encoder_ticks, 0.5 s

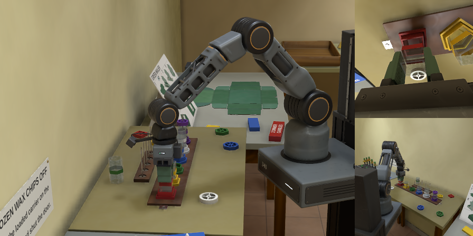R joints -7 34 96 0 50 31, 543 59 73, 0 0 -100, -40 -91 0, 34. Torso joints 496. Base. Camera 955 1569 758, -27 -91 -31, -95 30 -3
1969,2436,3137,2048,2620,2398,34,496,0,0,2048

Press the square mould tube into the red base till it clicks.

1970,2430,3137,2048,2626,2397,0,496,0,0,2048
